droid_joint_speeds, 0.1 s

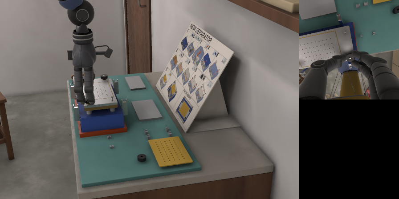R joints 136 27 -120 126 -61 29 -72, 587 -79 135, 0 0 -100, -21 -98 0, 13, tips 0 -18 177, 15 17 178, -15 17 178. Torso joints 525. Base. Camera 577 -1286 650, 15 90 -41, 98 -18 -2

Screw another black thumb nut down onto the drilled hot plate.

[-0.04, -0.01, 0.04, -0.02, -0.07, -0.01, 1.81, 1.00, 0.000, 0.000, 0.000, 0.000, 0.000, 0.000, 0.000, 0.000, 0.000, 0.000, 0.000, 0.000, 0.00]
